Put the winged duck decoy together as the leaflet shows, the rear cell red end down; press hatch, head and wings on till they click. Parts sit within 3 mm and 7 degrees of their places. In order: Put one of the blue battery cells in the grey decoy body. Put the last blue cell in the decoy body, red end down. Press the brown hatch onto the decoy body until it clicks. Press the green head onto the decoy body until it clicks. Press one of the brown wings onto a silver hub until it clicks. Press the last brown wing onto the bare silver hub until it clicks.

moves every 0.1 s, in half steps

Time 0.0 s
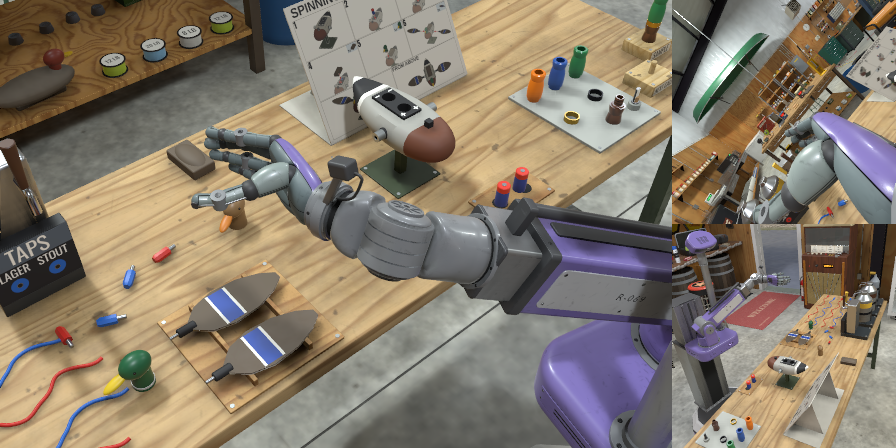C545 R463640414400500498498503600093t515490622i521603619m504605623r487605619l472601598e536653393

R502498501
Rm500499500
Ri498500500m500485501r500493502l500498501
Ri496500500m500461494r500464501l501481507
Ri495500500m501442477r501442485l504457503
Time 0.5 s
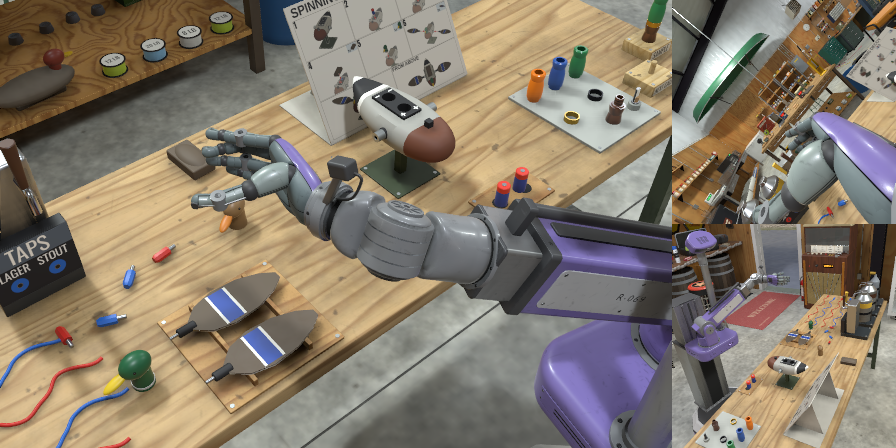C545 R463640414400500498498503600086t515490622i519603619m504579622r487584623l472591603e536653393

Rm502448466r503438464l509439482
Rm502469470r504460461l509451468
Ri499500500r503483471
Rm501497493r501496487l503492483
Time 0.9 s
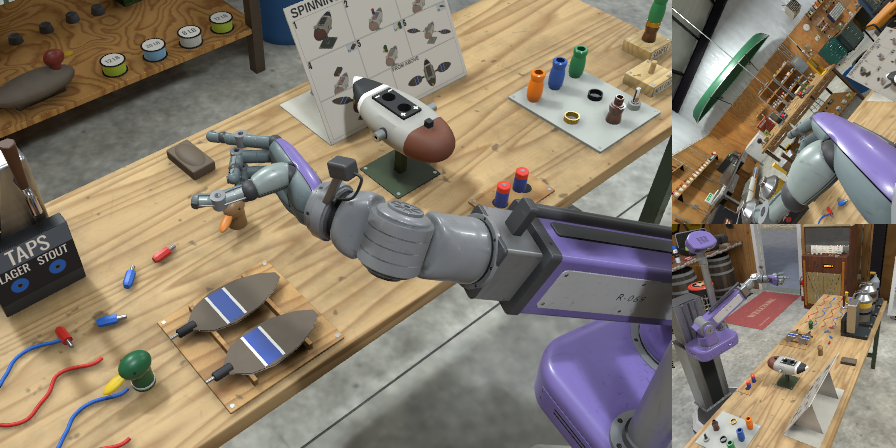C545 R463640414400500498498503600065t515490622i516603619m506537589r491532582l480534575e536653393

Rl502498494
Rr500499498 B497498500
Rr500499498l501500498 B491491500
Rl501500499 B482483500
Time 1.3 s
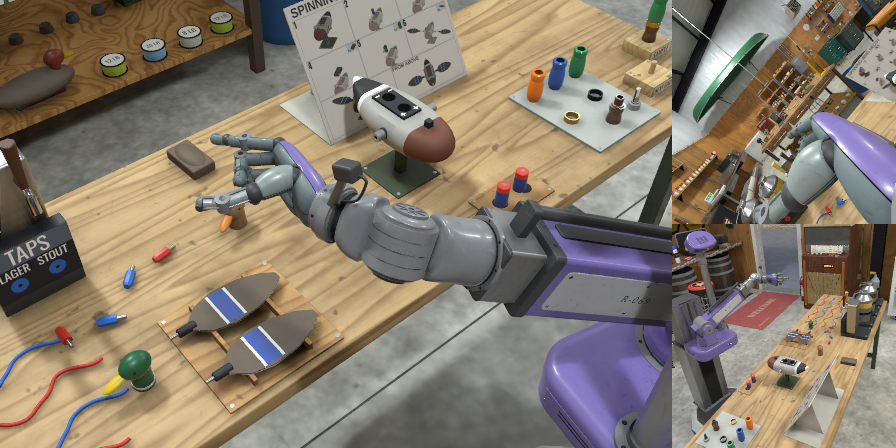C545 R466640413400501498498503600065t515490622i516603619m506537587r491531579l481532571e538653392

Rr500500499 B473475499
B465468499
B459462499
B455458500
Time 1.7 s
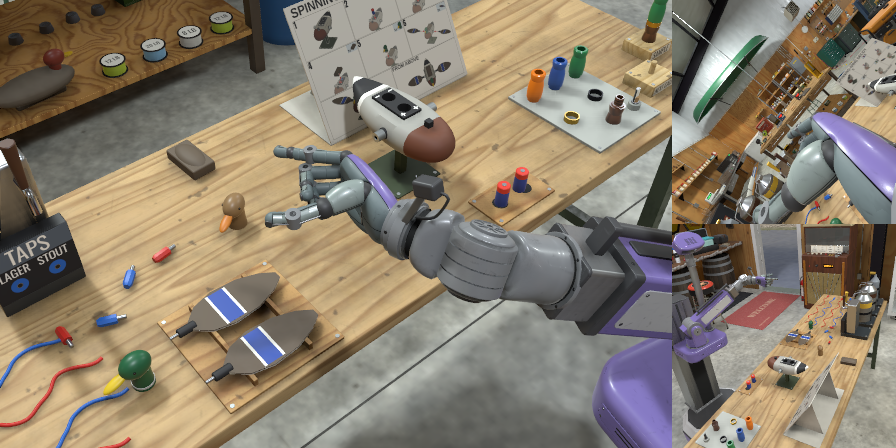C545 R487640405400500498498503600065t515490622i516603619m506537587r491531578l482532571e557653385

B454457500
B453456499
B455458499
B458461499
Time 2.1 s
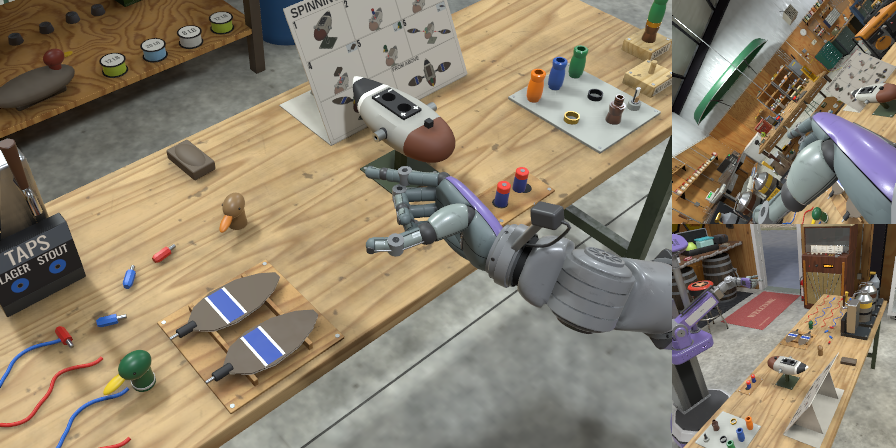C545 R512640396400500499499503600065t515490622i516603619m506537587r491531578l482532571e582653376

R500500503 B463466500
B469472500
B478479500
B488488500
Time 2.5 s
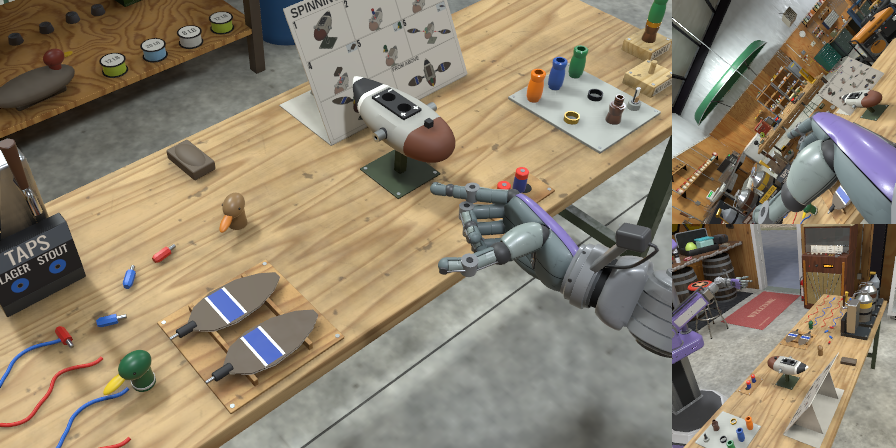C545 R527640389400500499499503600065t515490622i516603619m506537587r491531578l482532571e599653369

hold
hold
hold
hold
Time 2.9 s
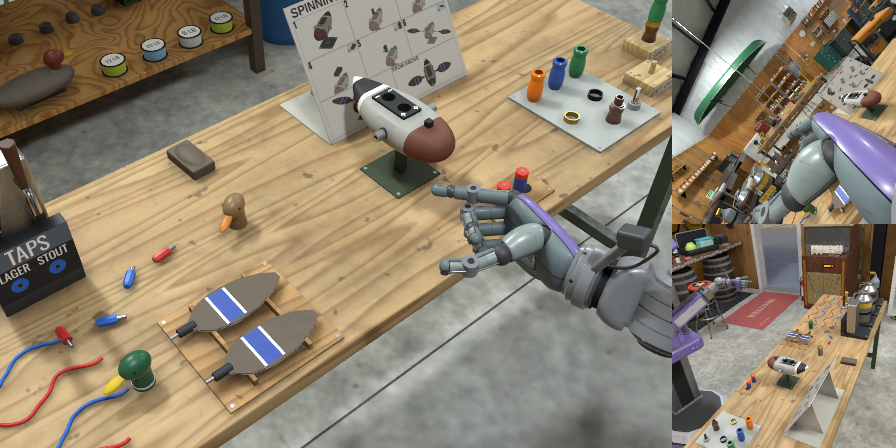C545 R527640390400501499499503600065t515490622i516603619m506537587r491531578l482532571e600653369

hold
hold
hold
R494506545499500494500t500503500i500498501
R486516589500498490500t500506500i500495502
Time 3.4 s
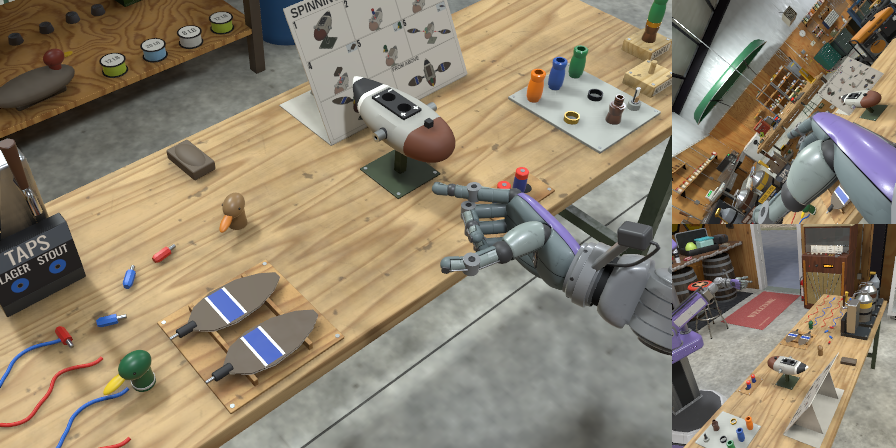C545 R527641393400502499499503600064t515491622i516603619m506537587r491531578l482532571e600653371

R485520611498498489500t500509500i500492502
R489522609500498487500t500511500i499490503
R493524610500498487500t500511500i499490502
R497526610501498488500t500512500
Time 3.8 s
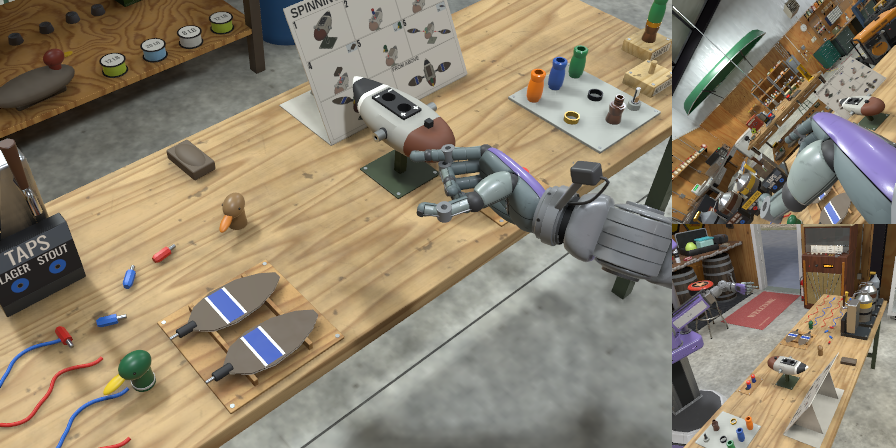C545 R523646415401511496497504600047t515502622i515592622m506537587r491531578l482532571e598654390

R501528608500498490500t500510500i500493501
R505528606498498489500t500508500i500492501
R510530607498498489500t500506500i500490501
R515532606500498490500t500505500i500491500
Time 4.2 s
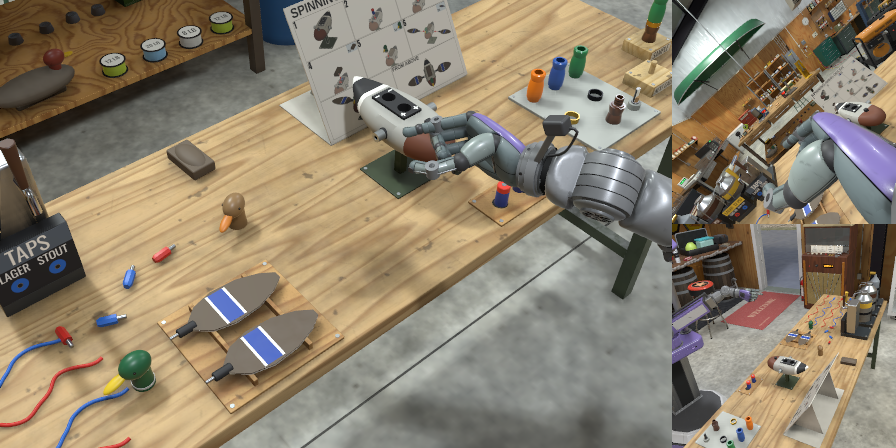C545 R524653438402518494495504600032t515513622i515583623m506537587r491531578l482532571e598656409

R521536603501500488500t500504500i500495500
R525538601501500488500t500505500i500497500
R529538599500498490500t500500499i500493500r500500499l501500500
R533540597500498490500t502519495i503473495m500499497r500499496l501499497
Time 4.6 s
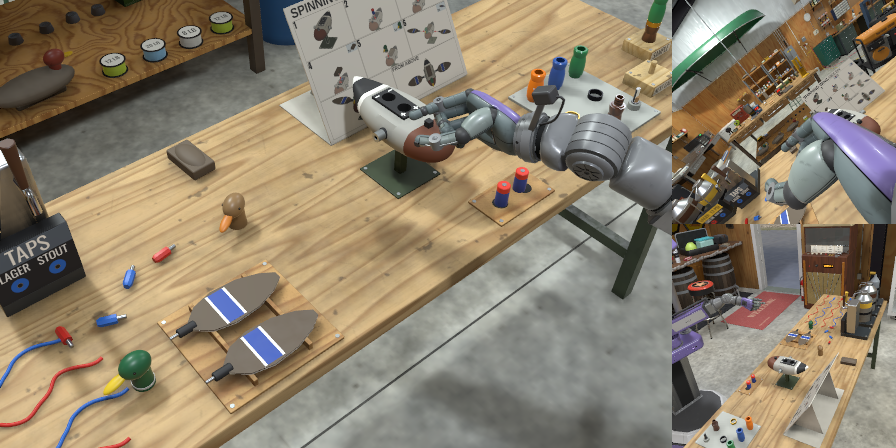C545 R528661459404526492493504600023t515518622i515576623m507537587r491531578l482532571e601660427

R538542596500498490500t500497500i500499500m499500500r500500499l501500500
R542544591500498490500t499499501i499507500
R546546589501498488500t499493502m500500501l500501502
R548546586501498488500r500500501
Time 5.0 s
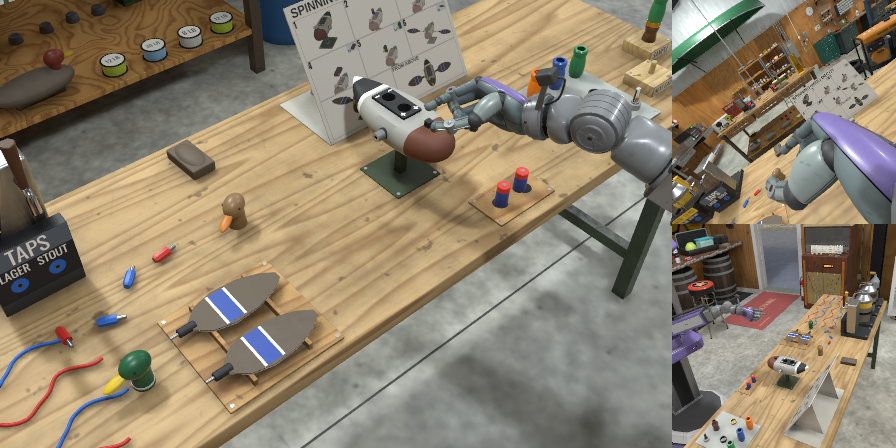C545 R536671479406533490491505600020t515520622i515573623m506537587r491531578l482532570e608665443

R552548584501498488500
R556550582502498491500
R560550577502498491500
R564550575501498488500
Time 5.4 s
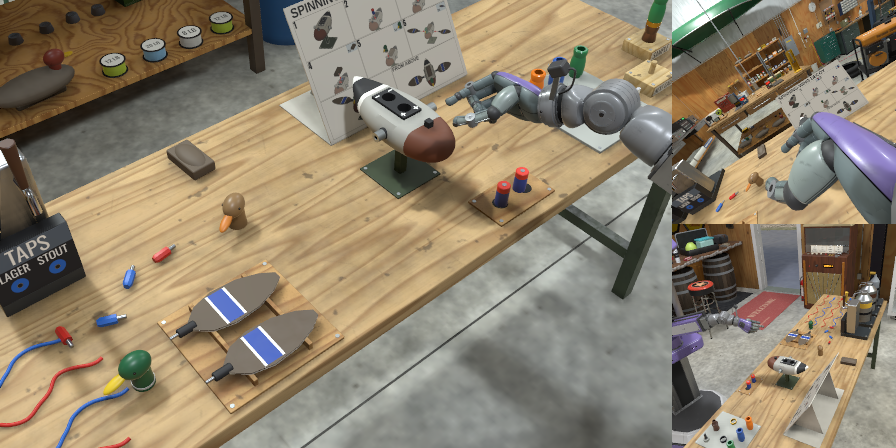C545 R548682496409539489490505599021t515520622i515575623m506536587r492531578l481532571e616671458

R566552569501498488500
R570552567503498490500
R572552564503498490500
R574554561503498490500
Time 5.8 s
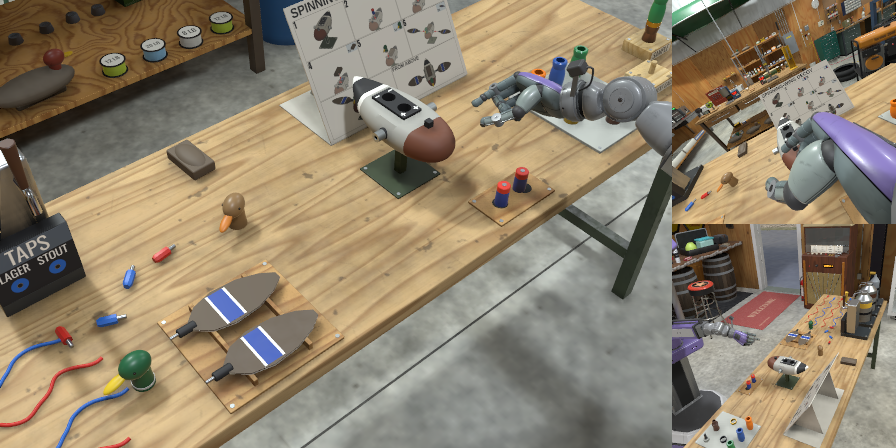C545 R562694510412546487488504599021t515520622i515575623m506536587r492531578l481532571e627678470

R575554556503498490500
R578554553503498490500
R580556550504498488500
R581556548504500488500
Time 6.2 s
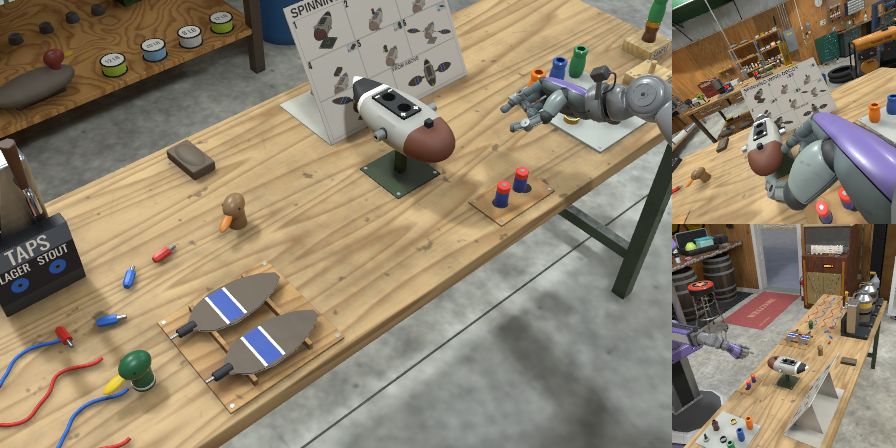C545 R578706522416552487486503599021t515520622i515575623m506536587r492531578l481532571e639685480

R582556547504500488500
R583558542504498488500
R581558538505498486500
R577560538505498486500
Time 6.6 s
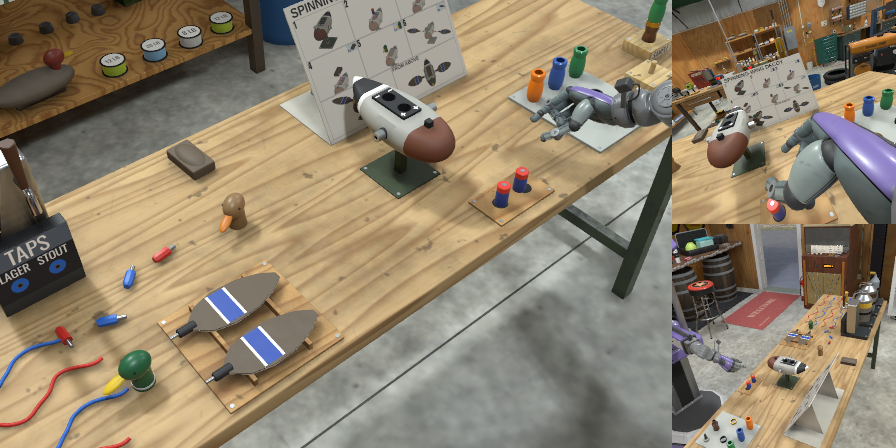C545 R595719531421560488485501599021t515520622i515575623m506536587r492531578l481532571e651693487

R550558527503498490500
R520552513500498493500
R505532504501500496500
hold
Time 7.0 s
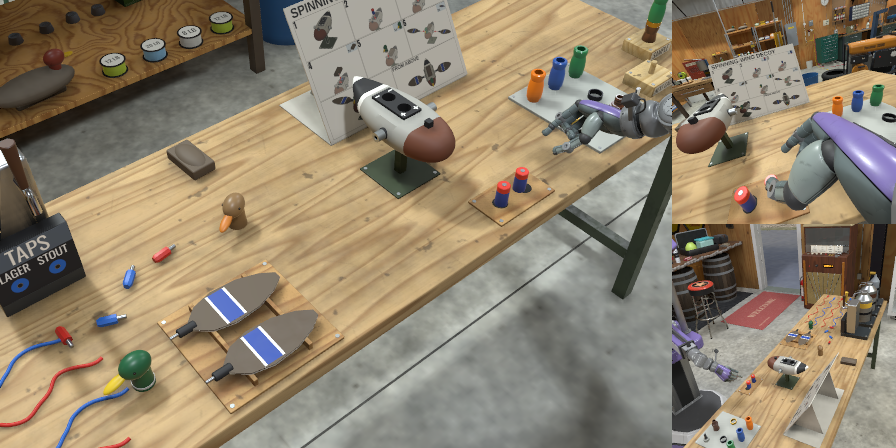C545 R602730535424564487484500599021t515520622i515575623m506536587r492531578l481532571e655700491

R501500498
hold
hold
hold
R501496498
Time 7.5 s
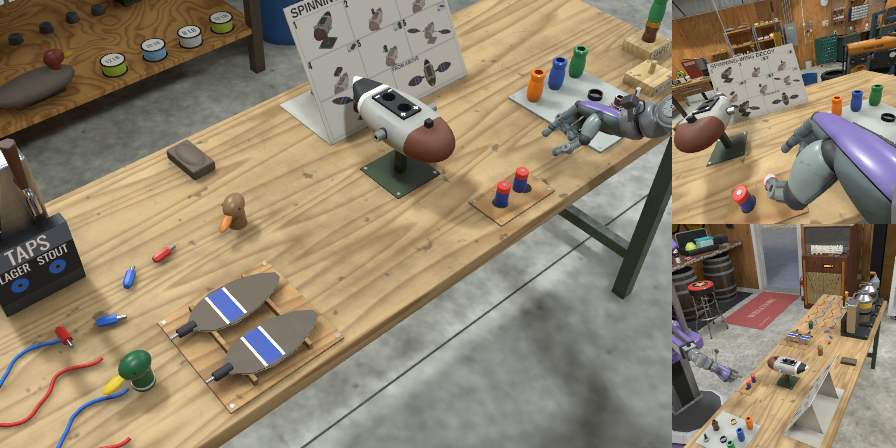C545 R602730535424564488484500599021t515520622i515575623m506536587r492531578l481532571e655700490

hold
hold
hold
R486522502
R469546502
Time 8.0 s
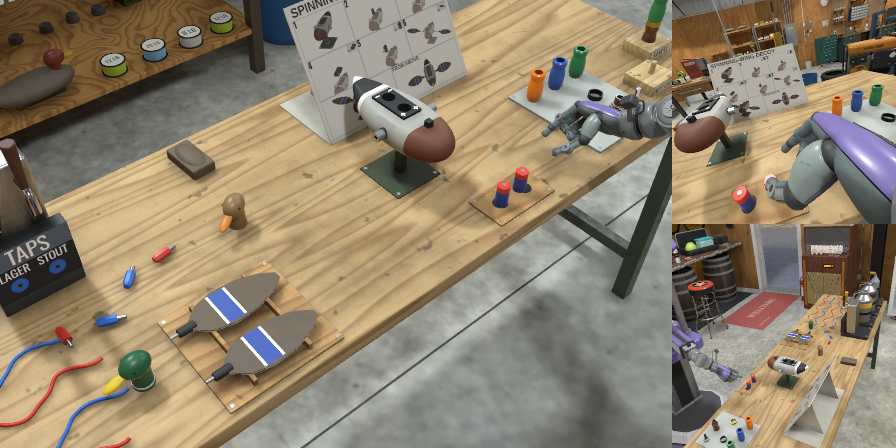C545 R601731535424564488484500599021t515520622i515575623m506536587r492531578l481532571e654701490

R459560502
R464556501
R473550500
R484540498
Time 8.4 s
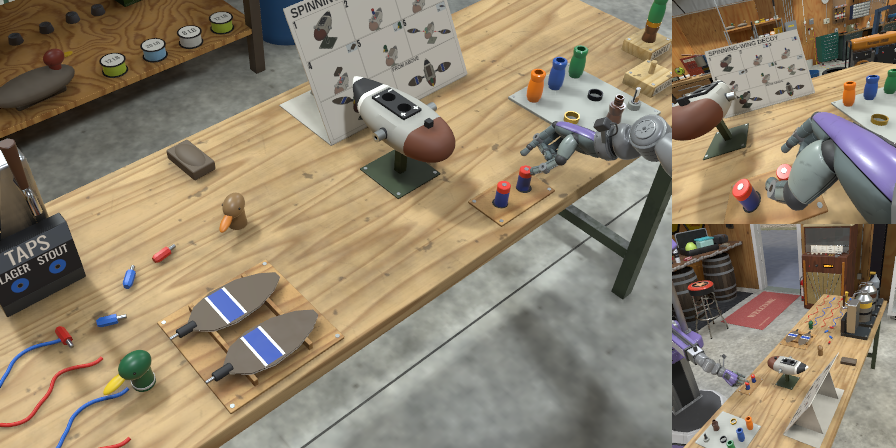C545 R593743535424564488484500599021t515520622i515575623m506536587r492531578l481532571e647711492

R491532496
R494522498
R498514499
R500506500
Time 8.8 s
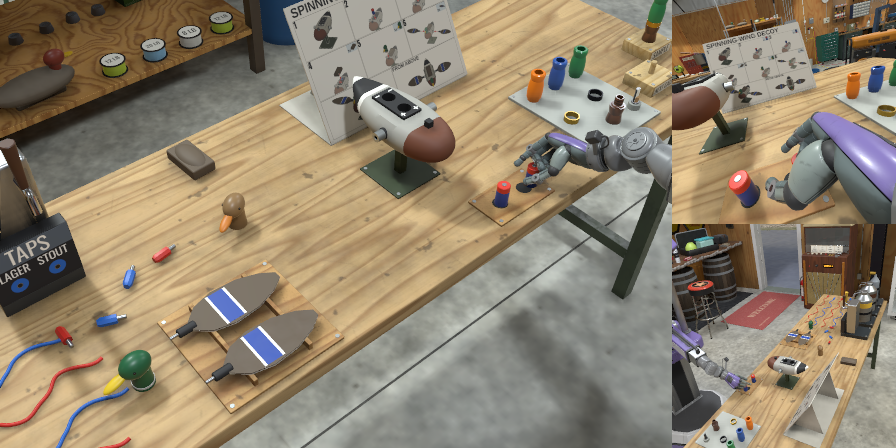C545 R591749535424564488484500599021t515520622i515575623m506536587r492531578l481532571e646715491

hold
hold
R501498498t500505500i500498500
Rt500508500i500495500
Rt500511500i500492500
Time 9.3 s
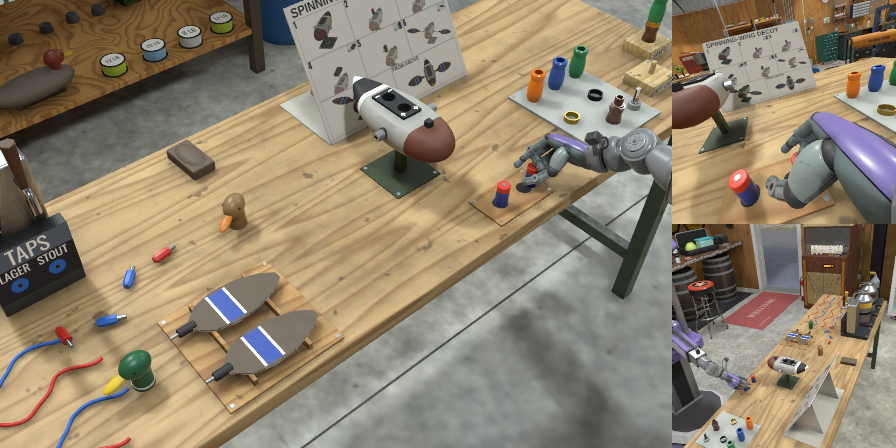C545 R591749535424564488484500599016t515523622i515573623m506536586r492531578l481532571e646715491

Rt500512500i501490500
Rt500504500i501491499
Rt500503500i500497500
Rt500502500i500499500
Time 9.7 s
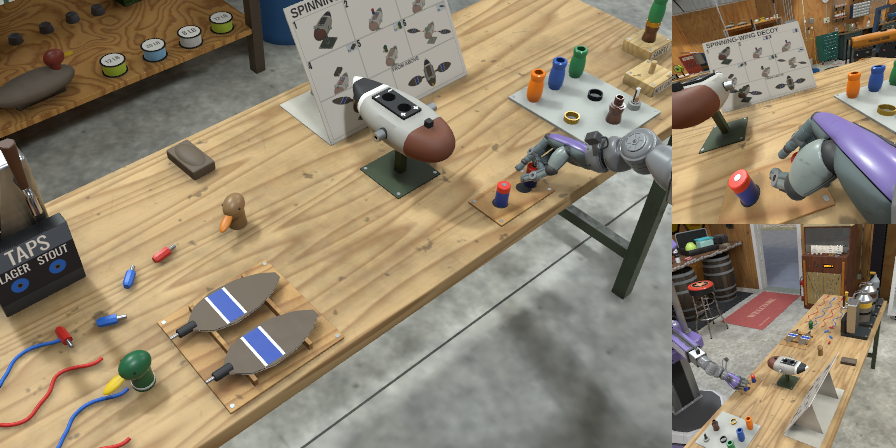C545 R591749535424564488484500599003t515532622i516563622m506536586r492531578l481532571e646715491

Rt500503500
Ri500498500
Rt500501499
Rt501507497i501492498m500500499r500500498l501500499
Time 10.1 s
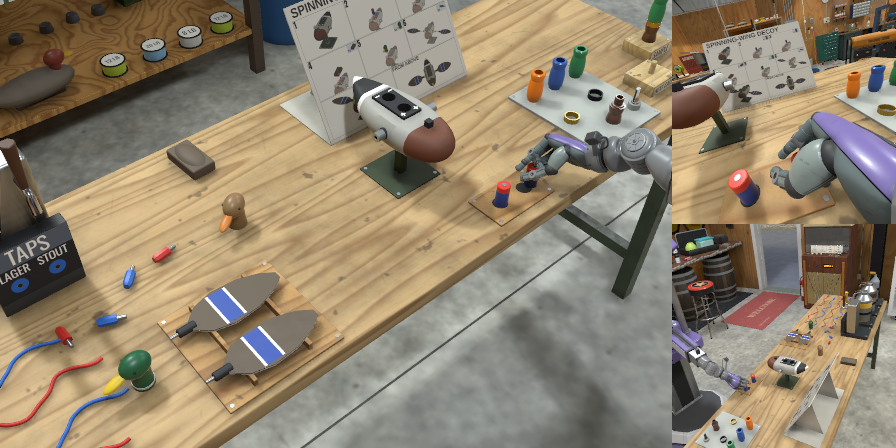C545 R591749535424564488484500599000t515535622i516563622m506536586r492531578l481532571e646715491

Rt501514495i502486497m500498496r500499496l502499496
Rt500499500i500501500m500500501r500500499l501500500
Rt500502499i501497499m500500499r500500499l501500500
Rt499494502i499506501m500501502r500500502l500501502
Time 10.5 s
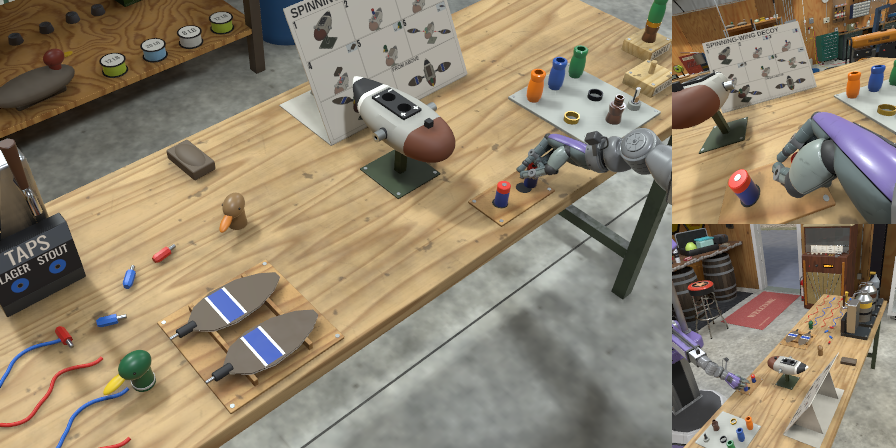C545 R591749535424564488484500599000t516539620i517557621m506536585r492531577l482532569e646715491

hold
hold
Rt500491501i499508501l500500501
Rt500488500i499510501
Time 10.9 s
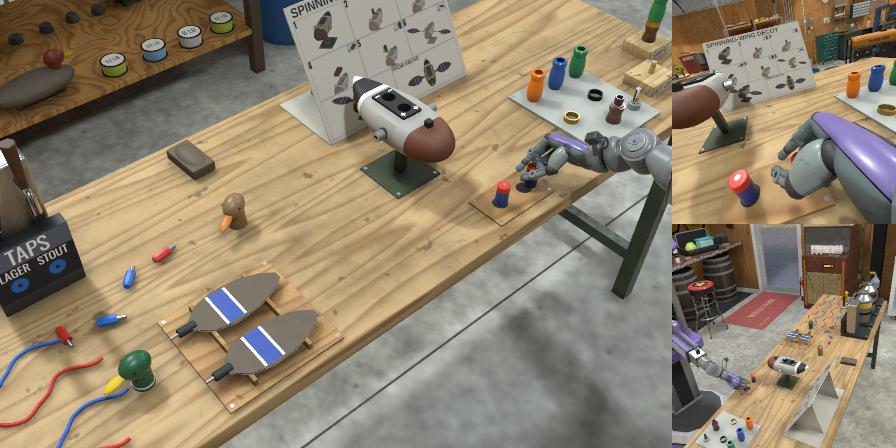C545 R591749535424564488484500599000t515535622i516562622m506536587r492531578l482532570e646715491

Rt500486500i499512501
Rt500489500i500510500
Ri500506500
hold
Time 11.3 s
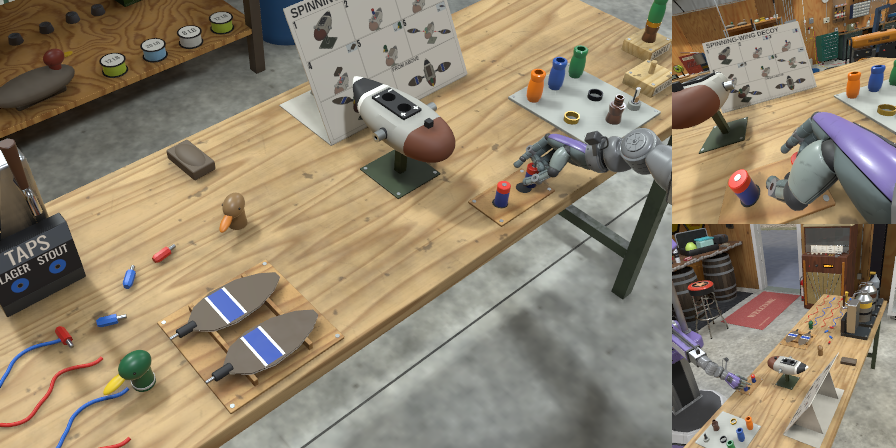C545 R591749535424564488484500599020t515521622i515574623m506537587r492531578l482532570e646715491

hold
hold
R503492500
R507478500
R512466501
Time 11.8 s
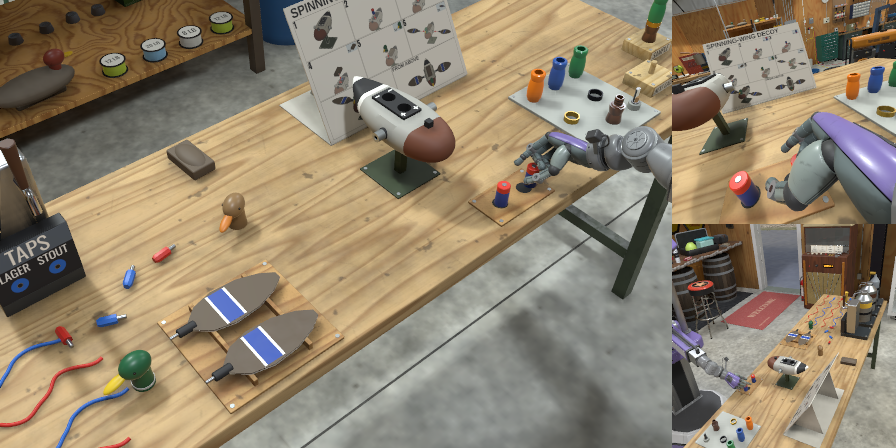C545 R591747535424564488484500599021t515519622i515575623m506537587r492531578l482532571e646714491

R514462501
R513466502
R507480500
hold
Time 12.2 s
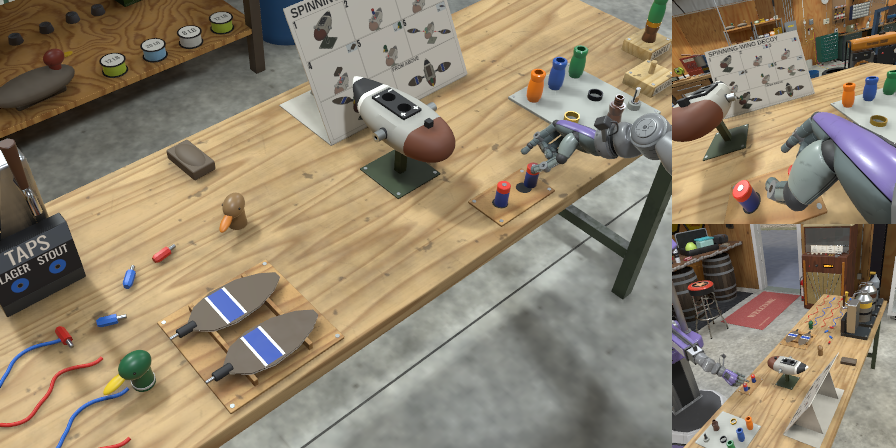C545 R593741535424564488484500599021t515519622i515575623m506537587r492531578l482532571e648709491

hold
R524486511
R546478519
R540492517
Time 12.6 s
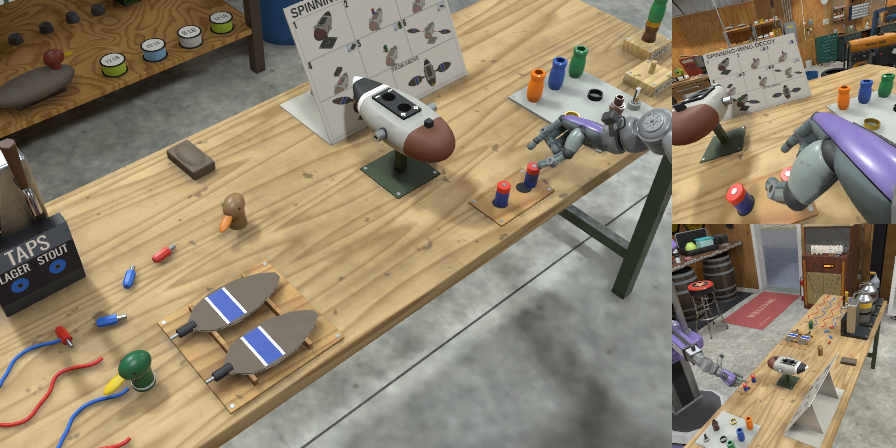C545 R598739537424564488484500599021t515519622i515575623m506537587r492531578l482532571e652707493

R517514508
R503516502
hold
hold
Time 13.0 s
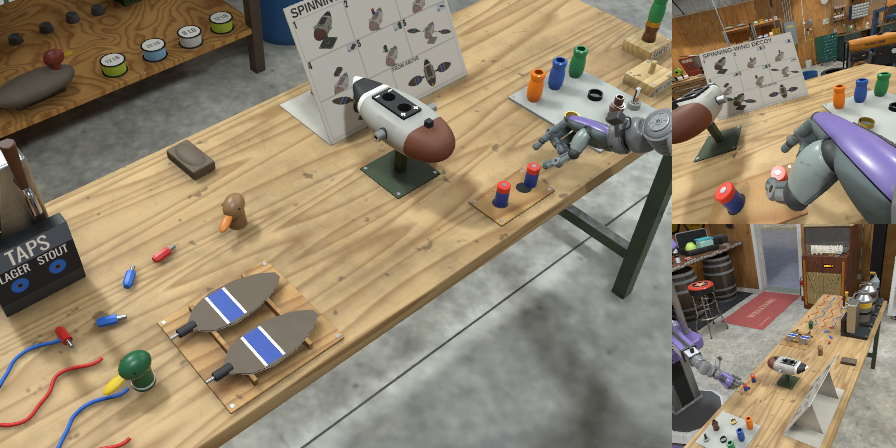C545 R600741539424564488484500599021t515519622i515575623m506537587r492531578l482532571e653709494

hold
R497516498
R491534496
R490538497
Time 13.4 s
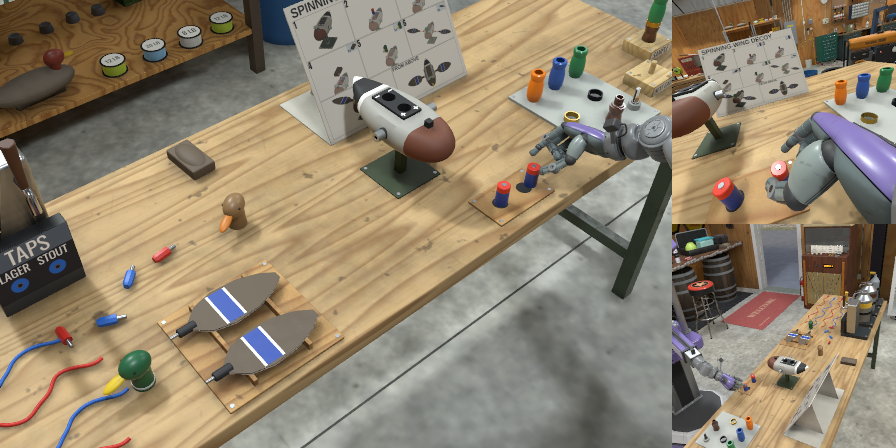C545 R598746538424564488484500599021t515519622i515575623m506537587r492531578l482532571e652712494

R492528497
R496516499
R498508499
hold
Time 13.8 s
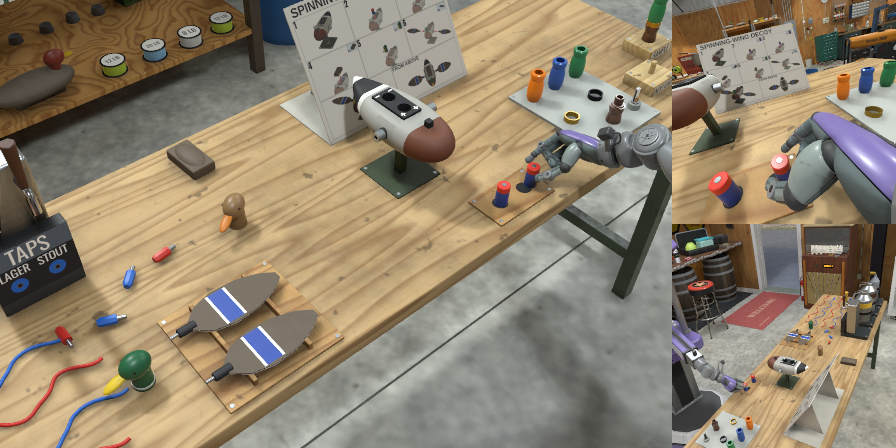C545 R597749538424564488484500599021t515519622i515575623m506537587r492531578l482532571e651716494

hold
Rt500502500
Rt500506500i500497500
Rt500509500i500493500
Rt500511500i500490500
Rt500510500i500491500
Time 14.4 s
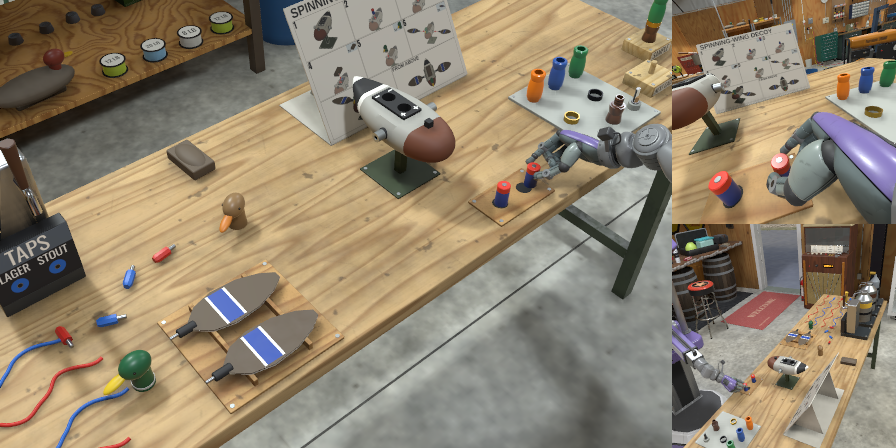C545 R597749538424564488484500599010t515528622i515569623m506537587r492531578l482532571e651716494

Rt500503500i501492499
Rt500501499i500498500
Rt501508497i501491499m500499497r500499497l501500498
Rt502517494i502486497m500498496r500499496l502499496
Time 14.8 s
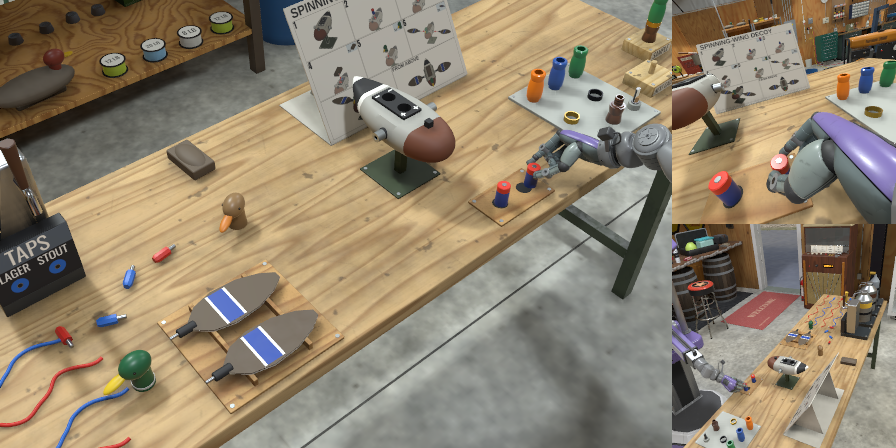C545 R597749538424564488484500599007t515529622i515567623m506536586r492531578l482532570e651716494

Rt502517494i503483496m500498496r500499496
Rt502519493i503481495m500498496r500499496l502499496
Rt502518494m500498496r500499496l501499496
Rm500499496r500499496l501499496
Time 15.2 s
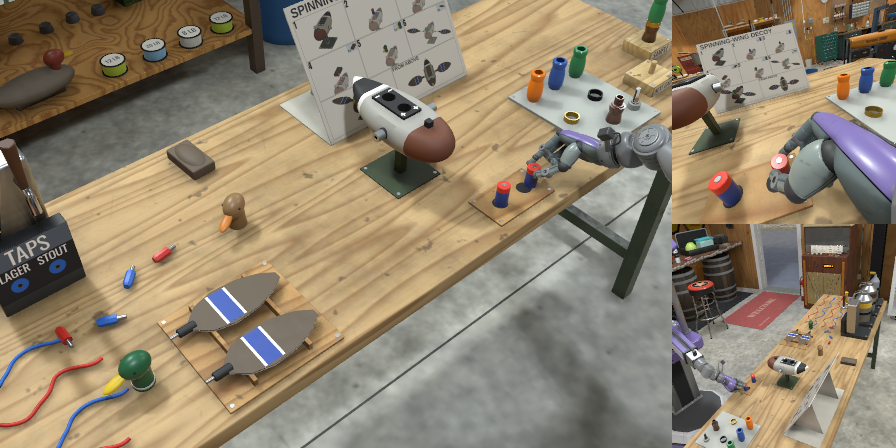C545 R597749538424564488484500599004t515530621i516565623m506534581r492529574l483531565e651716494

Rm500499496r500499496l501499496
Rm500499496r500499496l501500496
R503494500m500499496r500499496
R500472500m500499496r500499496l500500498
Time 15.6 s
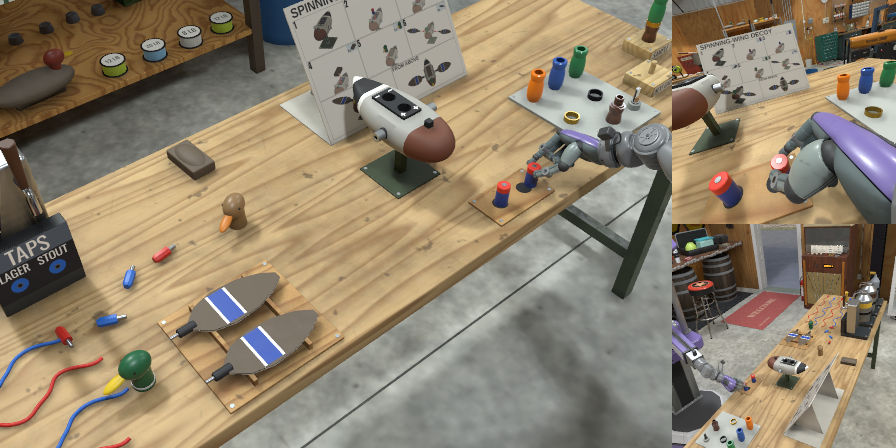C545 R597749538424564488484500599004t515530622i516565623m506533576r492528569l484530559e651715494

R496448502m500499496r500500496l500500498
R472434507m500499496
R446430512500498500500
R428430516m500500497r500500497l500501499
